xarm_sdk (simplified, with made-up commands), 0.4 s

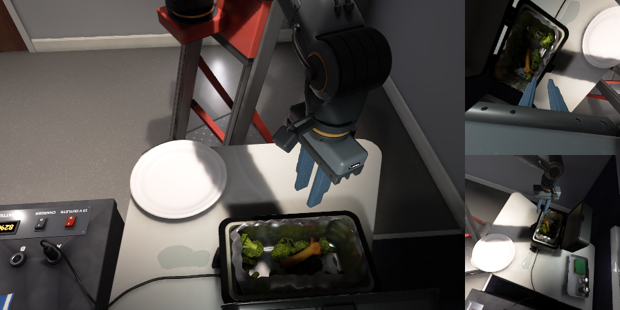R 201 688 209, 0 -1 -100, -11 -99 1, 29. Camera 504 909 728, -35 -54 -76, -84 55 0
arm.set_servo_cartesian([200.9, 687.5, 208.6, 179.2, 0.2, -6.5])
arm.set_gripper_position(190)

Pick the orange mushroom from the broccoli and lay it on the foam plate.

arm.set_servo_cartesian([234.6, 738.4, 193.9, 179.8, -0.2, -7.9])
